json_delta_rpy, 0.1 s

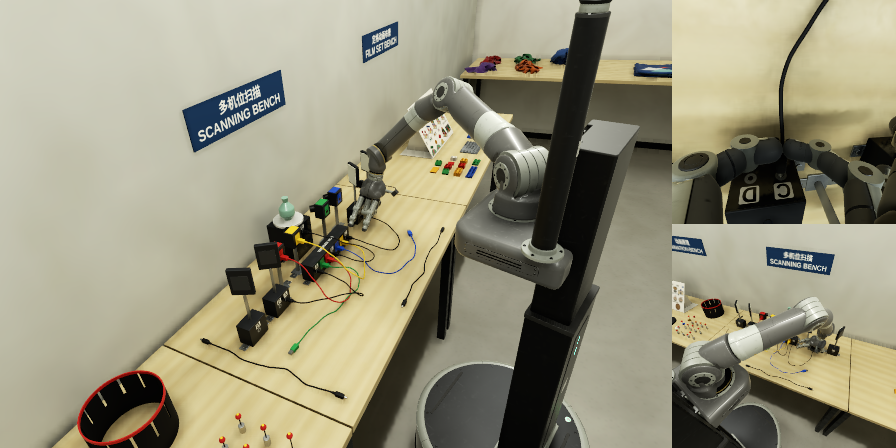R 696 -150 35, 8 19 -98, -24 96 17, 0, tips 0 -14 158, 30 116 163, 0 9 160, -30 117 163. Base. Camera -272 1027 956, 60 -60 -52, -74 -67 -8

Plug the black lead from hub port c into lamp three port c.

{"arm": {"position": {"x": 3.1, "y": -0.1, "z": -0.2}}}
